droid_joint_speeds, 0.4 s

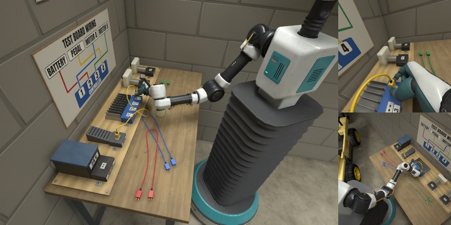R joints 25 5 66 -52 -79 143, 555 -430 90, 63 -39 -67, -54 -84 -1, 6, tips 15 32 124, 15 61 126, 7 45 62, -10 43 56, -22 42 51. Torso joints 427. Base. Camera 733 465 782, -30 -67 -68, -93 36 6

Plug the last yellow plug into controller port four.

[-0.01, -0.01, -0.06, -0.08, 0.03, 0.05, 1.00, 0.000, 0.000, 0.000, 0.000, 0.000, 0.000, 0.000, 0.000, 0.000, 0.000, 0.000, 0.000, 0.000, 0.000, 0.000, 0.000, 0.000, 0.000, 0.000]
